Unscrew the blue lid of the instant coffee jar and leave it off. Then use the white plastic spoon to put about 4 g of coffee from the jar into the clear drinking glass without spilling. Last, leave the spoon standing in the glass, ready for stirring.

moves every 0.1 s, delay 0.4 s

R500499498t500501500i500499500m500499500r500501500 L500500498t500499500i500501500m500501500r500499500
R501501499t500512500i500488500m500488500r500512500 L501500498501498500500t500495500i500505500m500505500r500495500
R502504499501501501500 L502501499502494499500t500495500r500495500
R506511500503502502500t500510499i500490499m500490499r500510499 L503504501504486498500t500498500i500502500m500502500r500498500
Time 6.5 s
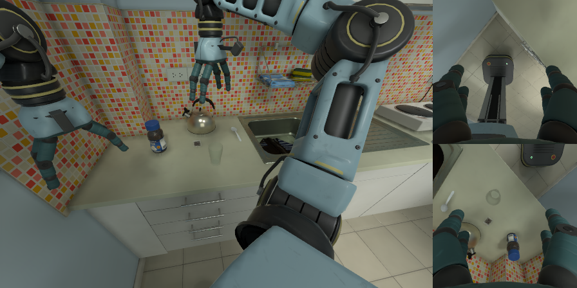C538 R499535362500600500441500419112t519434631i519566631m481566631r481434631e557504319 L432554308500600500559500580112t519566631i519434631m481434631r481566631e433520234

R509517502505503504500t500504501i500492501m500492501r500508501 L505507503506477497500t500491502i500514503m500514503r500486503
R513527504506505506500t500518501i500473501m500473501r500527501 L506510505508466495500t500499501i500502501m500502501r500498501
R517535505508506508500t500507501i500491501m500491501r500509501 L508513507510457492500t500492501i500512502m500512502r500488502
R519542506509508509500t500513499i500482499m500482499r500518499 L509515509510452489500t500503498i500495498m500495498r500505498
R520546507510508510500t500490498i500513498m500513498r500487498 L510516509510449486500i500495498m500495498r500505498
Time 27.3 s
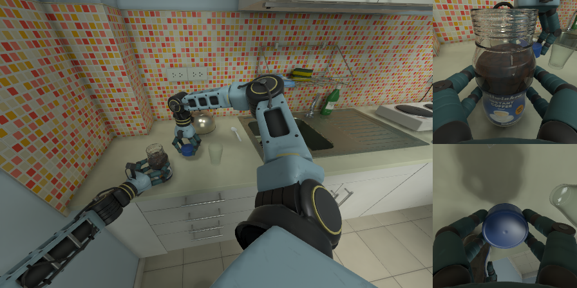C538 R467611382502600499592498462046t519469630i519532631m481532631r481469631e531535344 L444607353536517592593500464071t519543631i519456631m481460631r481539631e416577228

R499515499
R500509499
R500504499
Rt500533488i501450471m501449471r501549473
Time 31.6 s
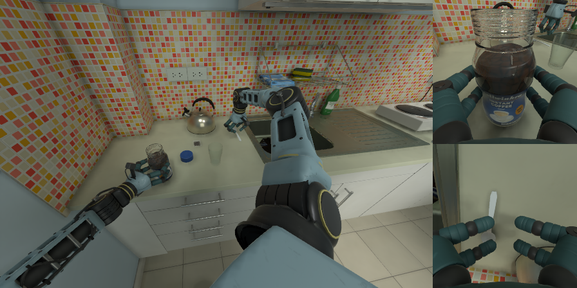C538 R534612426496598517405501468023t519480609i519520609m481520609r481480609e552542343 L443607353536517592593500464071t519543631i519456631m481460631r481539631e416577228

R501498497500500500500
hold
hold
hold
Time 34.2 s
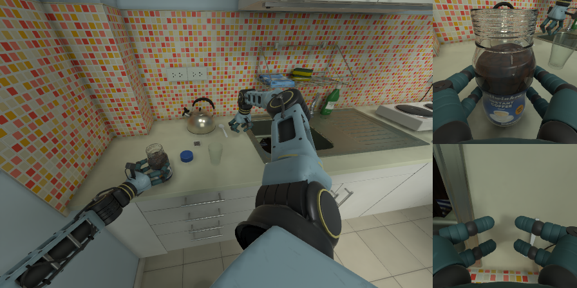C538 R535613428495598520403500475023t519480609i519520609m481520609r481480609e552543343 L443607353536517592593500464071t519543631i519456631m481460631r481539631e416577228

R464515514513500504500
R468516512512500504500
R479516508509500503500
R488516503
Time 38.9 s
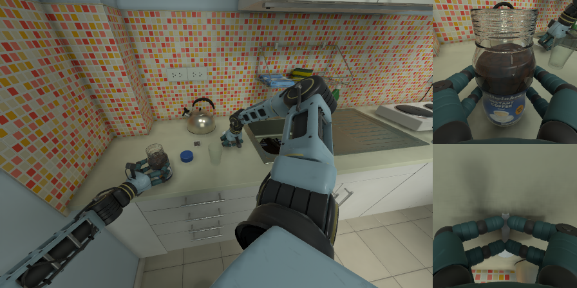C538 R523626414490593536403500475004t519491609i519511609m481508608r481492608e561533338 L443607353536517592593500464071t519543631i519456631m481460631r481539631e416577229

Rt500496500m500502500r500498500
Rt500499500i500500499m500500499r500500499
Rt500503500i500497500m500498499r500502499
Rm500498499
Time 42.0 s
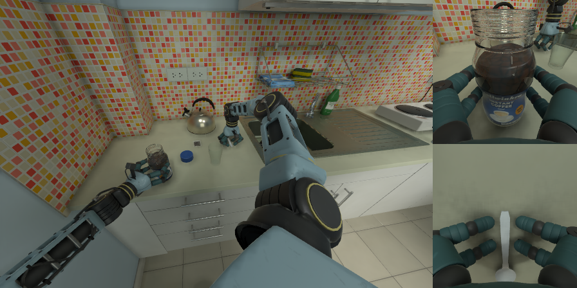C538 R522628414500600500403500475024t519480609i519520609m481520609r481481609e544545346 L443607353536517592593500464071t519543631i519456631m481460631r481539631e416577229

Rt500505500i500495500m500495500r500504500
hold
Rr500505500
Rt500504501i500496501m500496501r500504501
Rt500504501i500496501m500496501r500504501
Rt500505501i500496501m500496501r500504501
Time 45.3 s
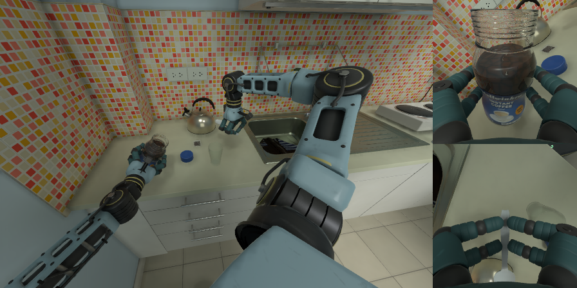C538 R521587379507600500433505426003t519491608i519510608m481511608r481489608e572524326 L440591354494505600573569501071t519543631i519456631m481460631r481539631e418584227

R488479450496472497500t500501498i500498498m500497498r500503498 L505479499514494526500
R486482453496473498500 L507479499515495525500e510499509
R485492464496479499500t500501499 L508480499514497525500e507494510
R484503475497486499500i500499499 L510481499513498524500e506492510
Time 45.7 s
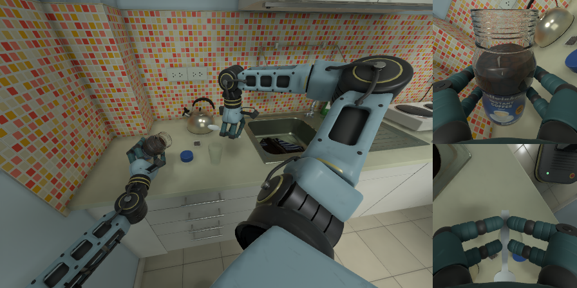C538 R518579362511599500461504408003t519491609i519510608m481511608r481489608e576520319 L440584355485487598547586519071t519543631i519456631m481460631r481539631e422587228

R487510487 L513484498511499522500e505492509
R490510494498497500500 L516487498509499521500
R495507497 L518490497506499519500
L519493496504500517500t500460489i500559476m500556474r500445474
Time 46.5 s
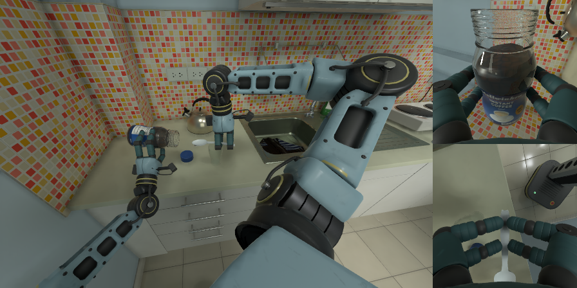C539 R511579349513599498488500401003t519491608i519510607m481511608r481489608e575521321 L447574354494457590500590543071t519543631i519456631m481460631r481539631e426584233

L501498498
hold
hold
hold
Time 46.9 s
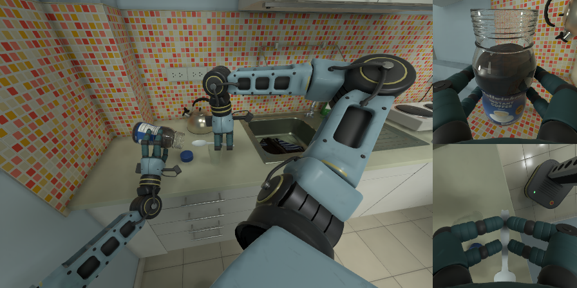C538 R511579349513599498488500401003t519491608i519510607m481511608r481489608e575521321 L451574354499456590491589544071t519543631i519456631m481460631r481539631e426584234

hold
hold
L500499498
hold
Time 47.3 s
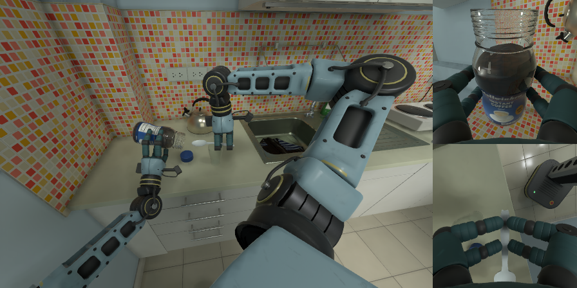C538 R511579349513599498488500401003t519491608i519510607m481511608r481489608e575521321 L451574354499456590491589544071t519543631i519456631m481460631r481539631e426583234

Ri500499500
hold
hold
Rm500496497
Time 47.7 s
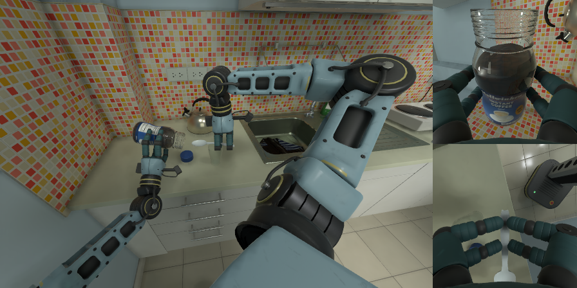C538 R511579349513599498488500401003t519491608i519510607m481511608r481489608e575521321 L451574354499456590491589544071t519543631i519456631m481460631r481539631e426583234

hold
hold
R500499498 L503497497500500502500
R499499498t500500501 L506495497501500505500
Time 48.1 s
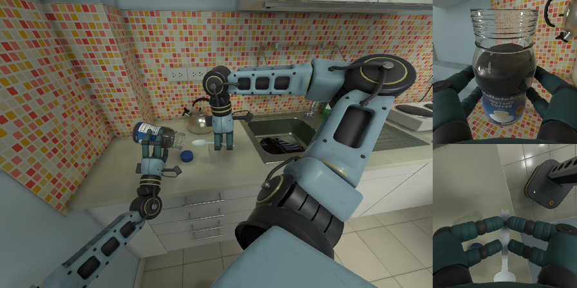C538 R511579349513599498488500401003t519491608i519510608m481511608r481489608e575521321 L451574354499456590491589544071t519543631i519456631m481460631r481539631e426584234

R497500498501499500500 L513493497501500509500
R496500499r500504497 L518491496502500513500
R493500499500499499500t500501498i500498498m500497498r500503498 L521490496502500514500
R489499500500499498500 L520490496502500514500
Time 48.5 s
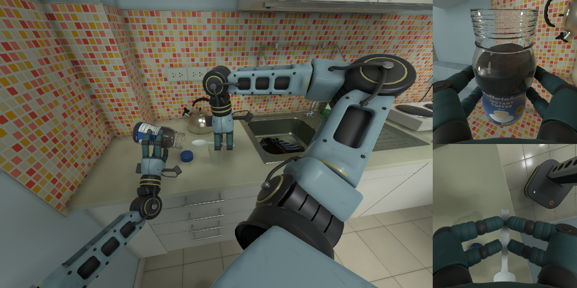C538 R511579349513599498488500401003t519491608i519510608m481511608r481489608e575521321 L452574354500456590490589544071t519543631i519456631m481460631r481539631e426583233

R482498500500500496500i500499499 L514493497501500510500
R475499501500500496500t500501499
R473501501
R475503501 L500498498
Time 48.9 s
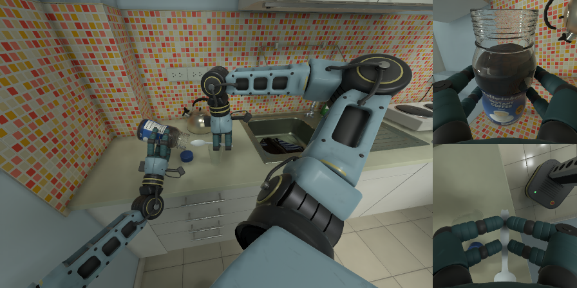C538 R508579349514599499490500401003t519491608i519509607m481511608r481489608e572521323 L458571353507454589475585546071t519543631i519456631m481460631r481539631e425582234

R479505500500500503500t500501500
R482507500500500506500
R485509500501500509500
R487510500502500511500 L501498498
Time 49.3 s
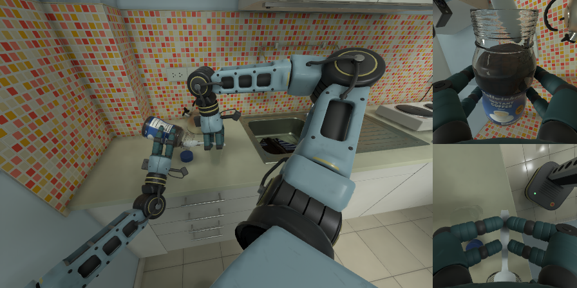C538 R500580350519598498490500401003t519491608i519510607m481511608r481489608e563518328 L460571353509455589471584546071t519543631i519456631m481460631r481539631e426581234

R487510499502500513500
R487510500502500515500
R487509500502500516500
R487508500502500516500
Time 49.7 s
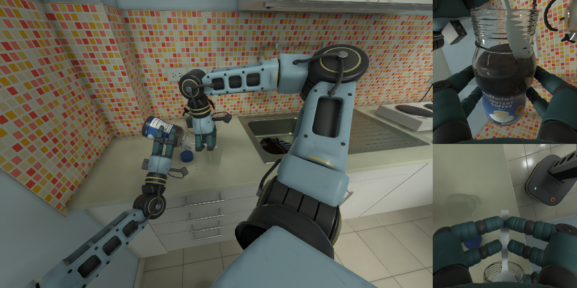C538 R494583351510599499490500401003t519491608i519510607m481511608r481489608e561519330 L460570353509455589471584546071t519543631i519456631m481460631r481539631e425581234

R490504499502500514500 L499501498500500497500
R495501498501500510500 L498503498500500493500
R503495497499500503500e506509500 L497506498499500489500
R511492496496499495500 L497508499499500486500
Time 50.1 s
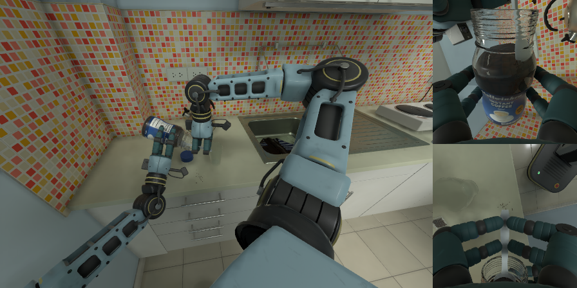C538 R490586351495600501489500401003t519491608i519510607m481511608r481489608e567526331 L460570353509455589472584546071t519543631i519456631m481460631r481539631e425581234

R516490496494499489500 L497510499499500484500
R518490496494499485500 L497510499499500484500
R518491497499500485500 L498510499499500484500
R518492497505500486500r500504498 L498509498498500485500
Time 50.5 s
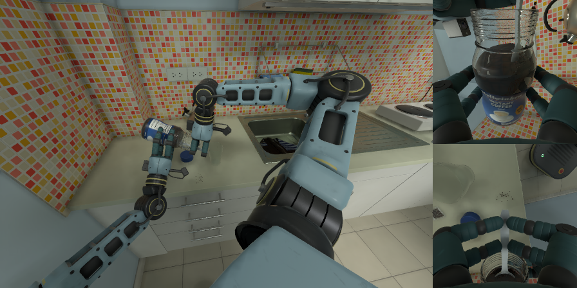C538 R489586351486599500490499401003t519491608i519510607m481511608r481489608e570529330 L459573353504455589481587545071t519543631i519456631m481460631r481539631e427584234

R520495496508500489500 L499508498498500487500e507505501
R521497496508500493500 L499506498499500489500
R523500496504500499500 L500504498500500492500
R524502496500500504500 L500502499500500495500
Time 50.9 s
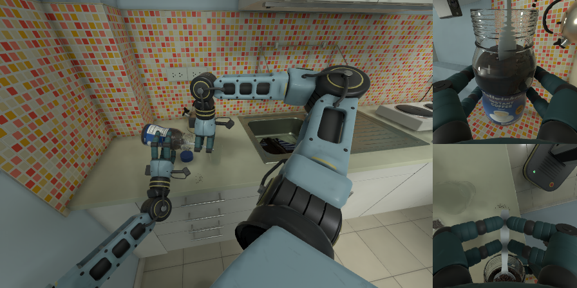C539 R494583350501600497490497401003t519491608i519510607m481511608r481489608e567524330 L458576353497456590496590544071t519543631i519456631m481460631r481539631e430588234

R522503495497500507500 L499501499
R519503495496500507500 L496500499500500498500
R513503496 L488499499
R507502497499500502500r500504497 L481498500
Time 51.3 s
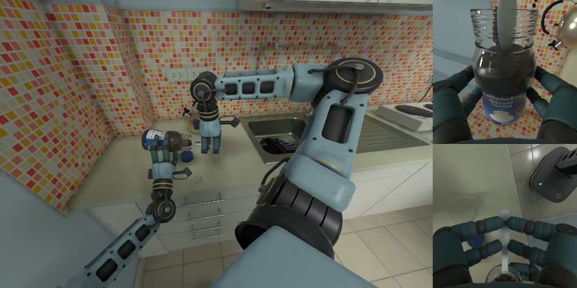C538 R503583350506600504490504401003t519491608i519510607m481511608r481489608e572524326 L457579353491458590508590542071t519543631i519456631m481460631r481539631e432589234

R502502498500500501500 L477497500
Rm500496497 L476497501
R501501498 L479498500
L485498500
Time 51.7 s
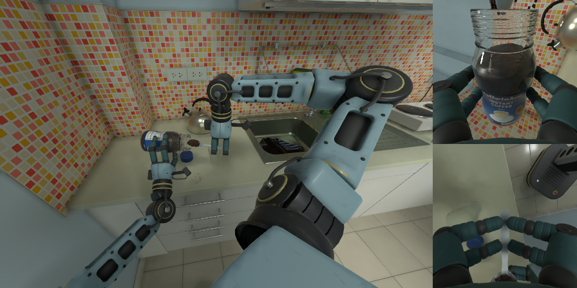C538 R507584349500600500489500401003t519491608i519510607m481511608r481489608e578525321 L455579353490459591510590542071t519543631i519456631m481460631r481539631e430589234

Rt500500501 L491497499
hold
hold
Rt500501498m500497498r500503498
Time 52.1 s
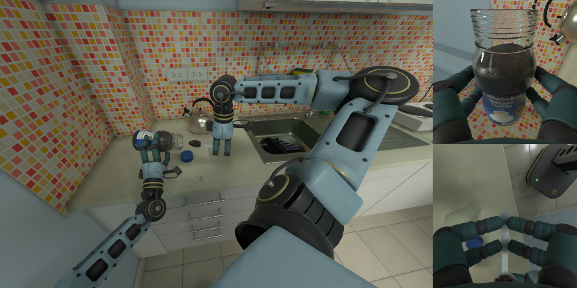C538 R508585349499600500489500401003t519491608i519510607m481511608r481489608e579525320 L447579354490459591510590542071t519543631i519456631m481460631r481539631e428587233

Rm500497499
hold
Rm500497498
hold
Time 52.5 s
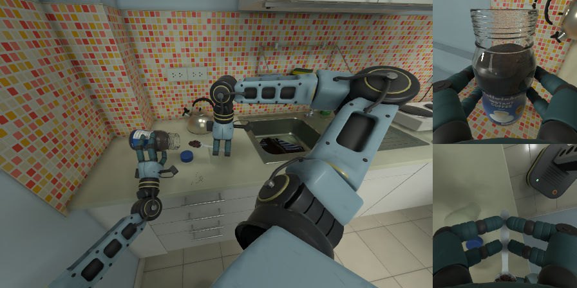C538 R508585349499600500489500401003t519491609i519509607m481511608r481489608e579525320 L446579354490459591510590542071t519543631i519456631m481460631r481539631e427587233

Rt500501500
hold
hold
Rm500496497
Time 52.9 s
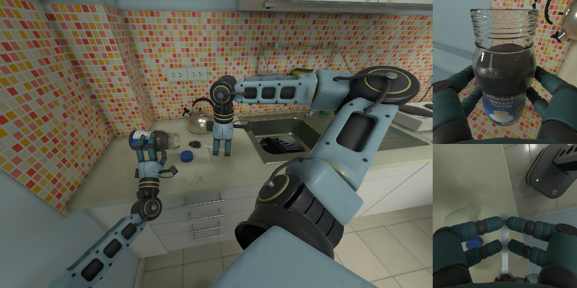C538 R508585349499600500489500401003t519491608i519509607m481511609r481489608e579525320 L446579354490459591509590542071t519543631i519456631m481460631r481539631e427587233

Ri500498499
hold
hold
hold
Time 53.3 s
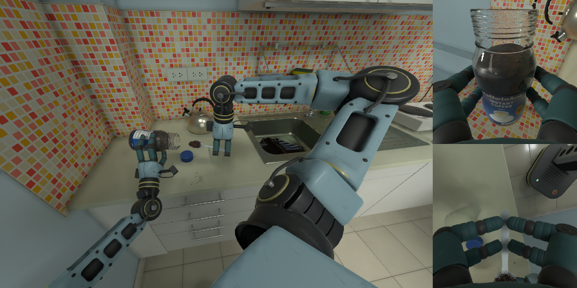C538 R508585349499600500489500401003t519491608i519510607m481511608r481489608e579525320 L446579354490459591510590542071t519543631i519456631m481460631r481539631e427587233

hold
hold
R501500499500501501500 L495498491
R502500499500502501500t500501500 L490497486
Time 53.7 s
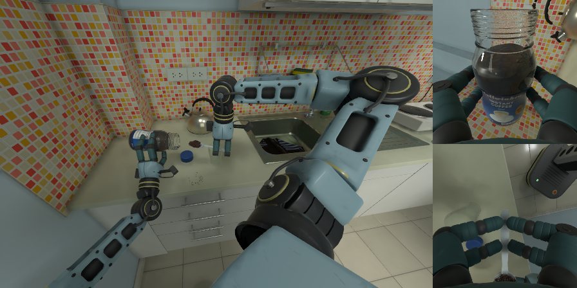C538 R508585349499600500490500401003t519491608i519509607m481511608r481489608e579525320 L446579354490459591510590542071t519543631i519456631m481460631r481539631e427587233

R503501499500504500500t500500501 L491497486
R504502499500505500500t500500499
R505505500500508499500t500501499m500497499 L499497496
R507506501500510499500
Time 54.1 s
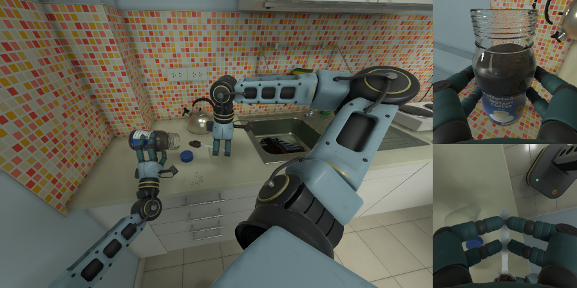C539 R508585349499600500489500401003t519491609i519509607m481511608r481489608e579525320 L444579352490459591510590542071t519543631i519456631m481460631r481539631e425587231

R508507501500512499500
R508507501500514500500m500497498
R507507502500514500500
R507508502500515499500
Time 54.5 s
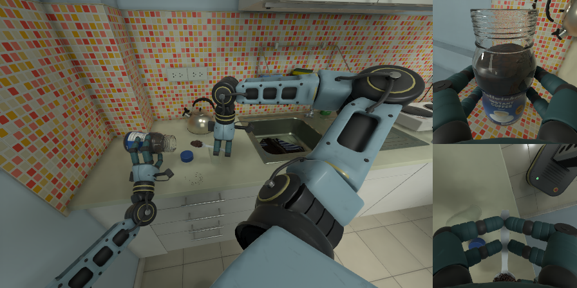C538 R509587350499600500482500402000t519491608i519508607m481511608r481489608e579524319 L443579351490459591510590542071t519543631i519456631m481460631r481539631e424588229

R507508503501515499500
R507508503501515499500
R506508503500514500500
R506508503500514500500
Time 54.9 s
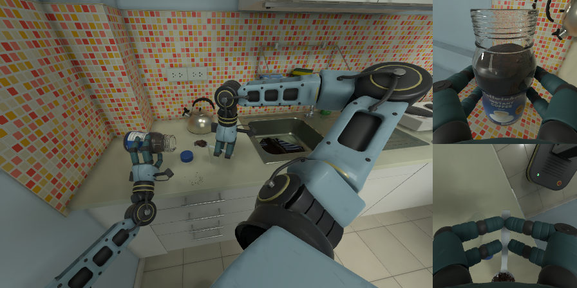C538 R511589351500600500467499406000t519492608i519508607m481511609r481489608e580523317 L443578351490459591509590542071t519543631i519456631m481460631r481539631e424588229

R505508503500514500500
R504508503501514500500
R504508503500514500500
R503509503500513500500
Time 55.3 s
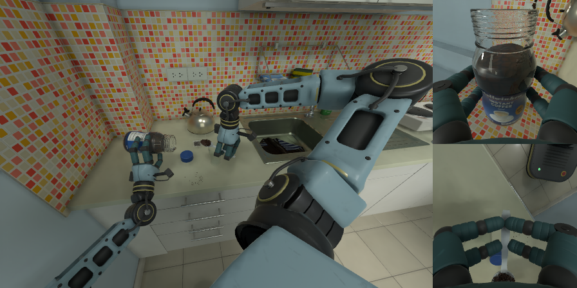C538 R514593352500600499449500414000t519492608i519508607m481511609r481489608e579521317 L443578351490459591510590542071t519543631i519456631m481460631r481539631e424588229

R503510504500513500500
R503511504501513500500
R503511504501513500500
R502511504500512500500
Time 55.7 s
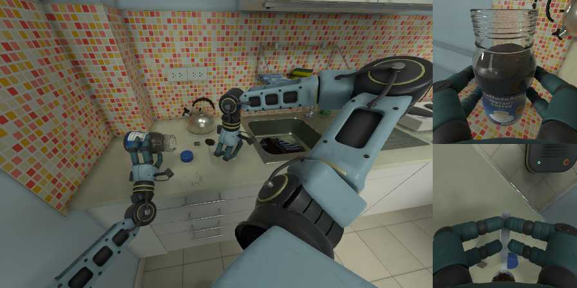C538 R515596354500600499436500424000t519492608i519508607m481511609r481489608e579521317 L443578351490459591510590542071t519543631i519456631m481460631r481539631e424588229

R500507501495511503500
R497503498491509505500
R495498496486508508500
R495495494483507510500
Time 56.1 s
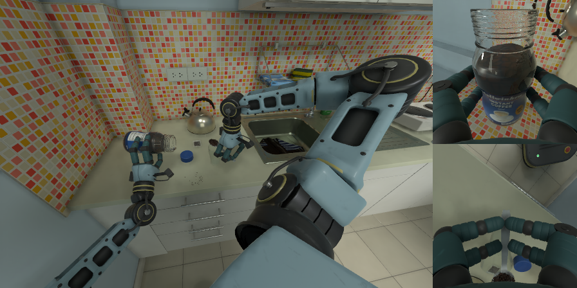C538 R516600356500600500425500434000t519492608i519508607m481511609r481489608e578521318 L443578351490459591510590542071t519543631i519456631m481460631r481539631e424588229

R494493494482506510500
R494492494481506510500
R494491495481506510500e501518510
R495490495480506510500e501520511
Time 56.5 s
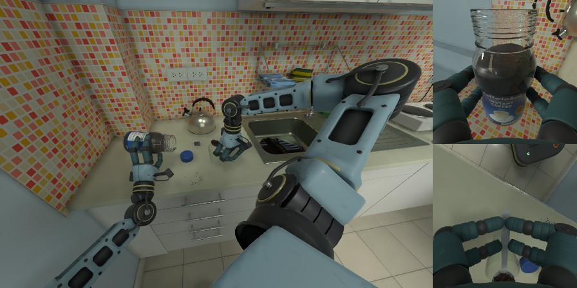C538 R514601355492599486419485443000t519492608i519508607m481511609r481489608e578524320 L443579351490459591510590542071t519543631i519456631m481460631r481539631e424588229

R496490496480505509500
R496490497480505509500
R496491498481506510500 L500499498
R496493498482506512500
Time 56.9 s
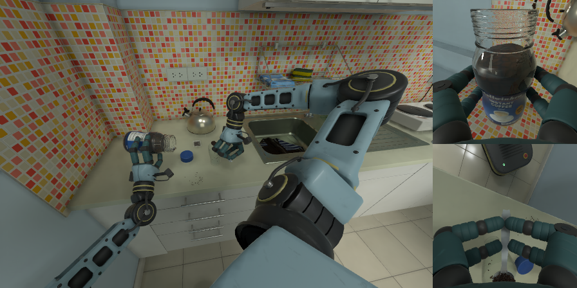C538 R512598354480593468418466454000t519492608i519508607m481511609r481489608e579529322 L443578351490459591510590542071t519543631i519456631m481460631r481539631e424588229

R497494499483507513500
R497494500483507513500
R498494501483507513500
R498494501483507513500
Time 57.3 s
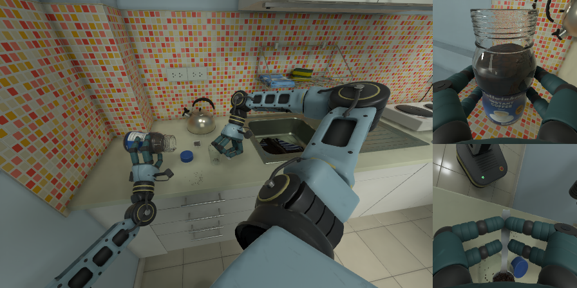C538 R510595353466578447421446471000t519492608i519508607m481511609r481489608e579534325 L443579351490459591510590542071t519543631i519456631m481460631r481539631e424588229

R499494501485506513500
R499494501486506512500
R500495501487505511500
R500496500488504509500
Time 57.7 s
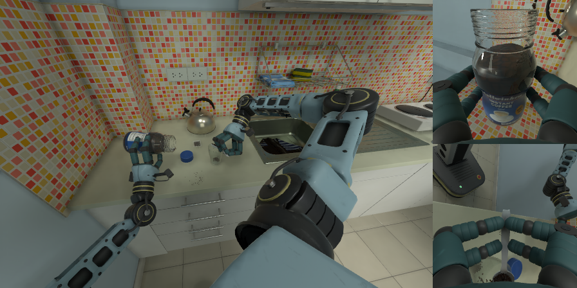C538 R509593353452562438428431487000t519492608i519508607m481511609r481489608e578538327 L443579351490459591509590542071t519543631i519456631m481460631r481539631e424588229

R500496500490503508500
R500497500491503507500
R501497500493502505500
R501498500494502504500
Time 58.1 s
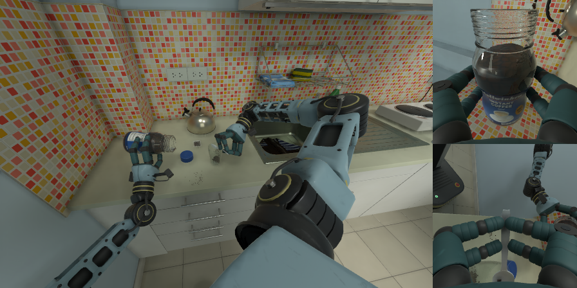C538 R508591354440543433438421504000t519492608i519508607m481511609r481489608e578541329 L443579351490459591509590542071t519543631i519456631m481460631r481539631e424588229

R501498499496501503500
R500498499
R500498499499500501500
hold
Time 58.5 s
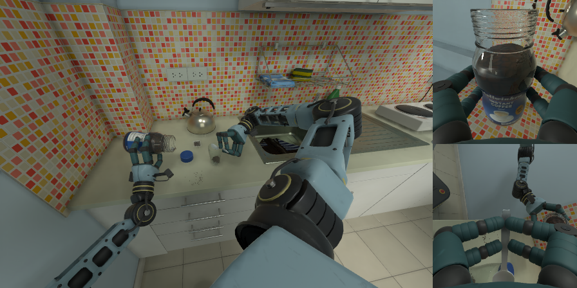C538 R508590354435531431445418515000t519492608i519508607m481511609r481489608e577543330 L443579351490459591510590542071t519543631i519456631m481460631r481539631e424588229

hold
hold
R500500497502500499500
R500501496505499496500
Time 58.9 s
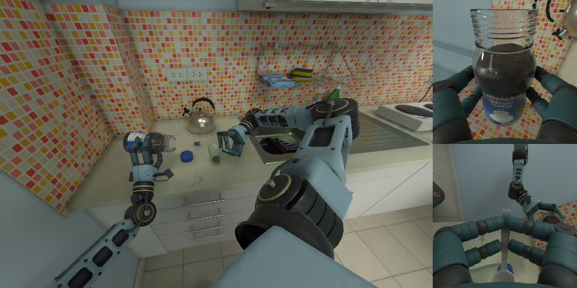C538 R508589355434528430447417518000t519492608i519508607m481511609r481489608e577544330 L443579351490459591509590542071t519543631i519456631m481460631r481539631e424588229

R500502495511497492500
R501503494516495488500
R502505493522492484500
R503507493526490480500
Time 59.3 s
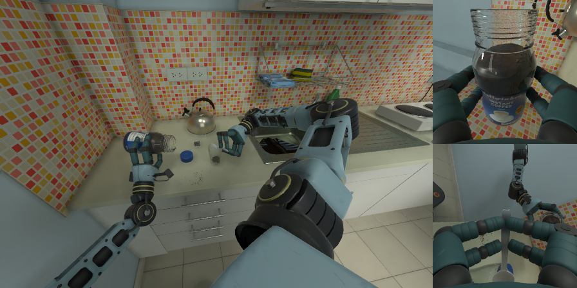C539 R508590354435531431445418515000t519492608i519508607m481511609r481489608e577543330 L443579351490459591509590542071t519543631i519456631m481460631r481539631e424588229

R504507494529488478500
R505506496530488477500e501486493
R506505498531488479500
R508503500532489481500
